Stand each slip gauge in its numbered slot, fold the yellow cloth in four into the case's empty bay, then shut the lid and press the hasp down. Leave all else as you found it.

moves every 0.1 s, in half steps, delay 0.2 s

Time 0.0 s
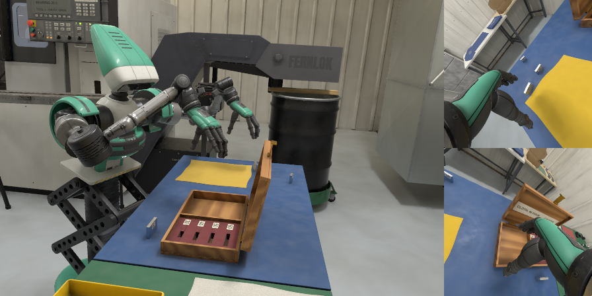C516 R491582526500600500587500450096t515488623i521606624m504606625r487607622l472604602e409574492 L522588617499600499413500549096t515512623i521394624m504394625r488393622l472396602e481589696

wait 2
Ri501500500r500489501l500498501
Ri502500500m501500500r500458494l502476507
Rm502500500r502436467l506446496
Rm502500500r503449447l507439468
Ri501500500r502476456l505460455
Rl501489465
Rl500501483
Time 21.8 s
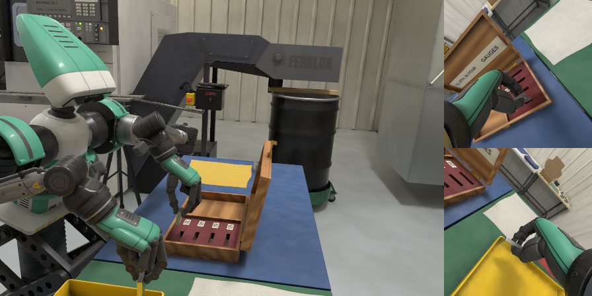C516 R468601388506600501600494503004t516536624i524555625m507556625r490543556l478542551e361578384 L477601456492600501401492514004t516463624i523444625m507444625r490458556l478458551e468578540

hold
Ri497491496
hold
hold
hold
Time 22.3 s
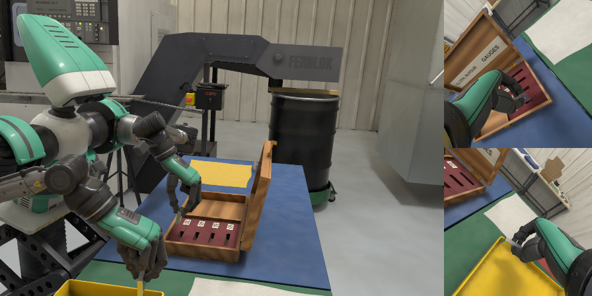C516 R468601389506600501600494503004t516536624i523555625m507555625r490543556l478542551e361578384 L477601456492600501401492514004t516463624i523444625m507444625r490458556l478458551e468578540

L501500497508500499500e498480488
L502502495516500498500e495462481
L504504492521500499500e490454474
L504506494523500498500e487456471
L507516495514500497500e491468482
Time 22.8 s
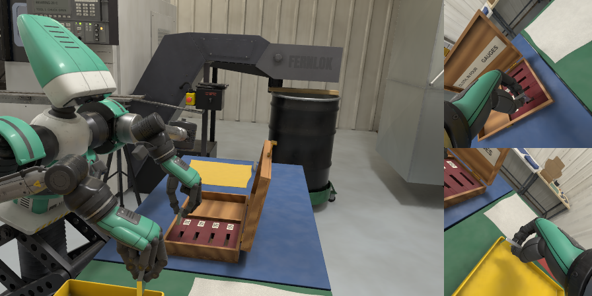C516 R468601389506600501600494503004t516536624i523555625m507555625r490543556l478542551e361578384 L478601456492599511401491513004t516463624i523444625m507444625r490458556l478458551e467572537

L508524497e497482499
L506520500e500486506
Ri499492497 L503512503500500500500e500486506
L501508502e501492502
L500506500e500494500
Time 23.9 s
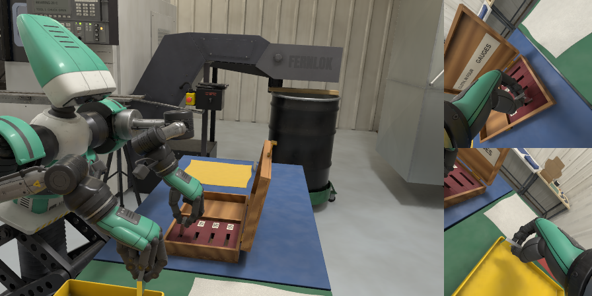C516 R468601389506600501600494503004t516536624i524555625m507555625r490543556l478542551e361578384 L480607455493598518401491512004t516463624i523444625m507444625r490458556l478458551e466565535

L491504512497500499500e503484514
L497504503e500488506
L500506500
L499506498501500502500
L500508500
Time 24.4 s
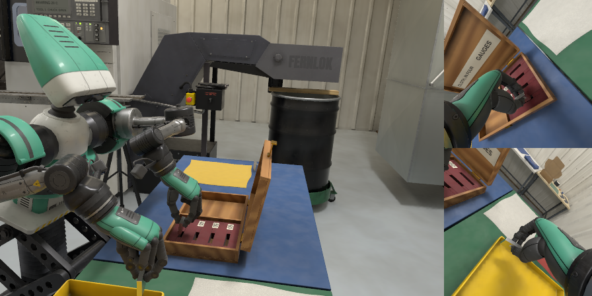C516 R468601389506600501600494503004t516536624i524555625m507555625r490543556l478542551e361578384 L479608457494598516401492512004t516463624i523444625m507444625r490458556l478458551e467562538

L502506499499500498500
L497504499499502492500
L492502496497502486500
L491502499495502485500
L493504505489502487500
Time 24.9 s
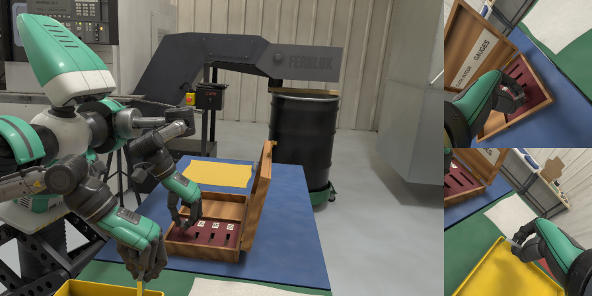C516 R468601389506600501600494503004t516536624i524555625m507555625r490543556l478542551e361578384 L479610457497599516401495513004t516463624i523444625m507444625r490458556l478458551e467563537

L495506510480502490500
L497506514473500495500
L498502511480500499500
hold
L497498499498500501500
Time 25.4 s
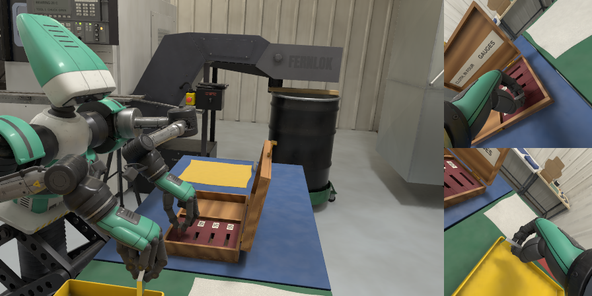C516 R468601389506600501600494503004t516536624i524555625m507555625r490543556l478542551e361578384 L478612458507600500401507513004t515463624i523444625m507444625r490458556l478458551e469565546

hold
hold
L499504503e500494500
L499510503
Rt501514495 L501512502
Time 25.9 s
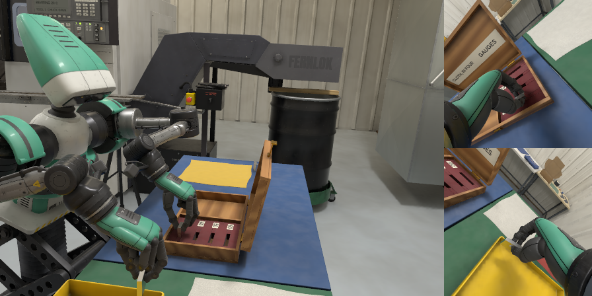C516 R468601389506600501600494503004t516536624i524555625m507555625r490543556l478542551e361578384 L478612458507600498401507513004t515463624i523444625m507444625r490458556l478458551e470565546

L498508501
L498504501
hold
hold
Lt500487495
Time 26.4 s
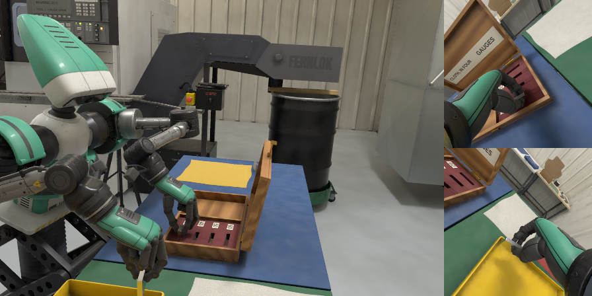C516 R468601389506600501600494503004t516536624i524555625m507555625r490543556l478542551e361578384 L478615458507600498401507513004t515463624i523444625m507444625r490458556l478458551e470565546

Lt500490497i499506498m499506497
Lt500497499i500502499m500502499
Lt500501500i500499500m500499500
Lt500501500i500498500m500499500
Lt500502500i500498500m500498500
Lt500502500i500498500m500498500
Lt500504500i500496500m500496500
Lt500502500
Lt500502500i500497500m500497500r500502503l500500502
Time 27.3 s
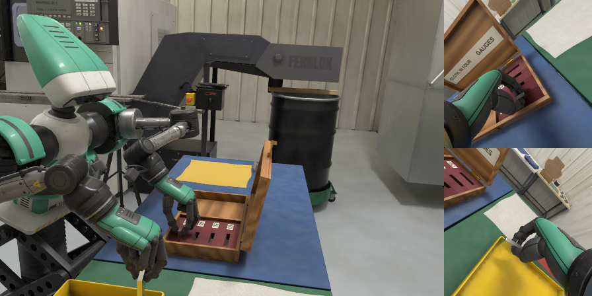C516 R468601389506600501600494503004t516536624i524555625m507555625r490543556l478542551e361578384 L478615458507600498401507513012t515467624i524440626m507440625r490458556l478458551e470565546

Lr500502506l500501503
R501498504 L501496502r500502506l501503504
R508498516 L501476502m499499500r500500503l501502505
R519498534499502503500 L502454506r500500502l500500503
R533498556498504505500 L512444528r500500502l500500503
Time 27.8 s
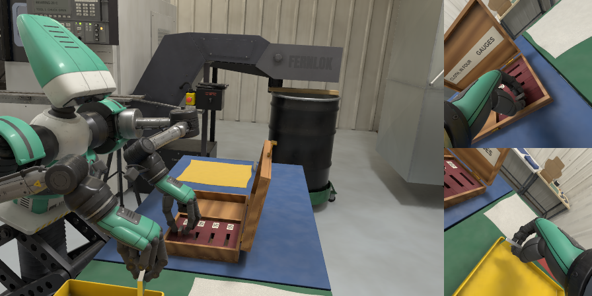C516 R469601390506600501600494503004t516536624i524555625m507555625r490543556l478542551e362579384 L478612458507600498401507513016t515469624i524437626m507437625r490460562l479461556e470565546

R545498573498506505500 L522448554500498500500r500500502
R555496587496508506500 L531468580500496500500r500500502e506484576
R557496592496508506500 L537492595500494500500r500500502l501500501e504494594
R557496594496506506500 L539500603e499504603
R557498594498506505500 L539502603502496499500e492510603
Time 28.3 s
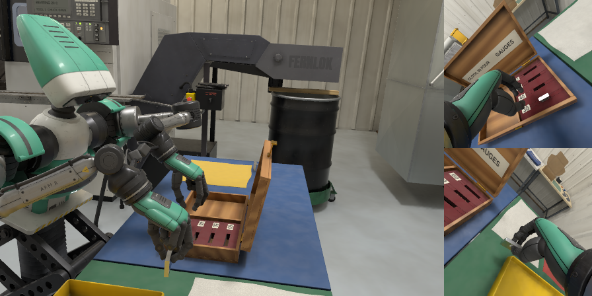C516 R481601410500600498600500497004t516536624i524555625m507555625r490543556l478542551e382585387 L484603474507600498401507510017t515469624i524437626m506437625r490460565l479461559e471561563

R557498594498508505500 L539504601502494499500e485510599
R557498592496508506500 L539504601e476508598
R557498594496506506500 L539502601501496502500
R557498592498506505500 L539502601501494502500
R551496582498508505500 L539502601502494499500
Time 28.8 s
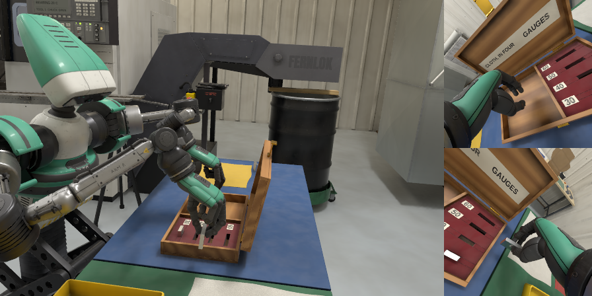C516 R497601435493600495599506491004t516536624i524555625m507555625r490543556l478542551e409585399 L495604502507600498400507507017t515469624i524437626m506437625r490460566l479461559e466564591

R542500568496508506500e559480557 L539502601502494499500
R534508554 L539502601
R527514539 L539502601502496499500
R516520522500500500500 L539502601502494499500
R508522505 L540502600500494500500
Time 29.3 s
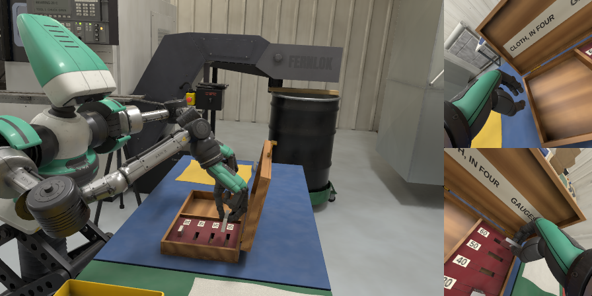C516 R508603453489599493598510486004t516536624i524555625m507555625r490543556l478542551e423582413 L506604530507600499400507502017t515469624i524437626m506437625r490460566l479461559e452568613

R504518499 L540502600500494500500
R502510499502500499500 L539502601502494499500
R500506500 L537502602
R500506500 L539502601500496500500
R500504500 L539502601500494500500
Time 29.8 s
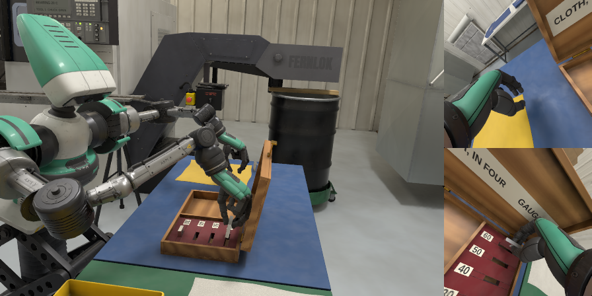C516 R510607453489599494598510486004t516536624i524555625m507555625r490543556l478542551e424584414 L517605558506600500400506497017t515469624i524437626m506437625r490460566l479461559e437572625

L539502601502494499500
L539502601502494499500
L539502601
R498498501 L539502601500496500500
L537502597502494499500
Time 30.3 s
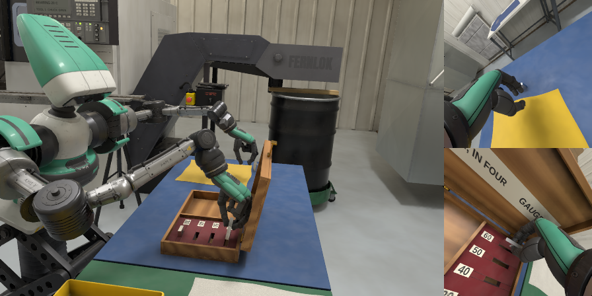C516 R510608453489599494598510486004t516536624i524555625m507555625r490543556l478542551e424585414 L527606585506600500400506493017t515469624i524437626m506437625r490460566l479461559e429573629

L532502584501494497500
L525502570
L518500549500498500500
L510498528
L505500515502498499500
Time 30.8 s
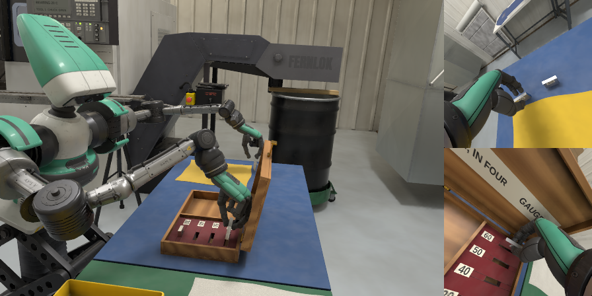C516 R510608453489599494598510486004t516536624i524555625m507555625r490543556l478542551e424585414 L536607606506600500401506489017t515469624i524437626m506437625r490460566l479461559e428573630

L505500513
L504500511
L504500511
hold
L499498503
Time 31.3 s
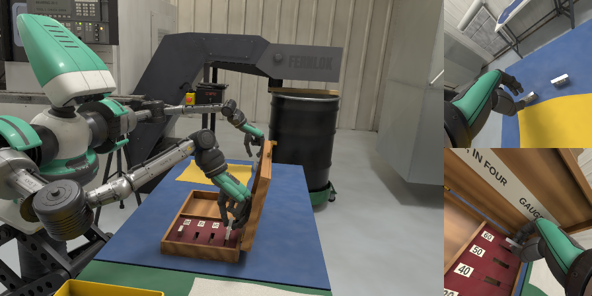C516 R510608453489599494598510486004t516536624i524555625m507555625r490543556l478542551e424585414 L537607610506600501401506489017t515469624i524437626m506437625r490460566l479461559e428573629

hold
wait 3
R496500495500502500500
R494502489501504502500
R497504491501504502500
R499504496
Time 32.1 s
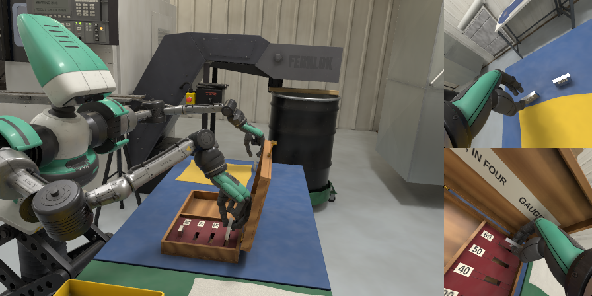C516 R509608452488599494598511484004t516536624i524555625m507555625r490543556l478542551e423585414 L537607611506600501401506489017t515469624i524437626m506437625r490460566l479461559e428573629

R497506499
R498506501
R502506499
R503504501499500498500
R498504505499500492500
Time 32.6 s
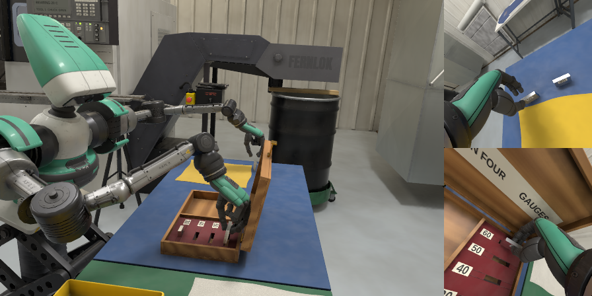C516 R509610452488599494598511483004t516536624i524555625m507555625r490543556l478542551e423586414 L537607611506600501401506489017t515469624i524437626m506437625r490460566l479461559e428573629

R494502506499500485500
R493502505499498485500
R492504501502498487500
R492506496508500487500
R494506494513500489500
